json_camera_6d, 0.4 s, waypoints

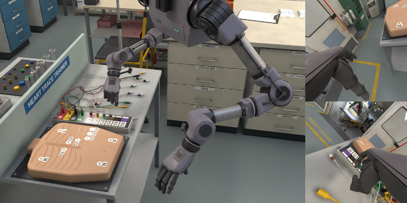R -190 13 1730, -8 88 47, 1 47 -88, 12, tips 15 27 108, 23 65 109, 5 44 74, -11 40 66, -27 38 59. L 70 272 1213, 1 83 56, 83 -31 45, 96, tips 15 12 123, 26 -105 124, 5 -106 125, -16 -106 122, -40 -102 103. Base. Camera 1044, -1 -83 -56
{"right": {"position": [-0.190, 0.013, 1.730], "rotation": [0.997, 0.065, 0.048, 0.012, 0.468, -0.884], "gripper": 0.012, "thumb": [0.015, 0.027, 0.108], "index": [0.023, 0.065, 0.109], "middle": [0.005, 0.044, 0.074], "ring": [-0.011, 0.040, 0.066], "little": [-0.027, 0.038, 0.059]}, "left": {"position": [0.070, 0.272, 1.213], "rotation": [-0.550, -0.463, 0.695, 0.835, -0.312, 0.453], "gripper": 0.096, "thumb": [0.015, 0.012, 0.123], "index": [0.026, -0.105, 0.124], "middle": [0.005, -0.106, 0.125], "ring": [-0.016, -0.106, 0.122], "little": [-0.040, -0.102, 0.103]}, "base": [0.000, 0.000, 0.000]}

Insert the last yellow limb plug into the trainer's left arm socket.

{"right": {"position": [-0.190, 0.001, 1.766], "rotation": [0.961, -0.153, -0.230, -0.107, 0.558, -0.823], "gripper": 0.012, "thumb": [0.015, 0.027, 0.108], "index": [0.022, 0.065, 0.109], "middle": [0.005, 0.044, 0.074], "ring": [-0.011, 0.040, 0.066], "little": [-0.028, 0.038, 0.059]}, "left": {"position": [0.070, 0.272, 1.213], "rotation": [-0.550, -0.463, 0.695, 0.835, -0.312, 0.453], "gripper": 0.096, "thumb": [0.015, 0.012, 0.123], "index": [0.026, -0.105, 0.124], "middle": [0.005, -0.106, 0.125], "ring": [-0.016, -0.106, 0.122], "little": [-0.040, -0.102, 0.103]}, "base": [0.000, 0.000, 0.000]}
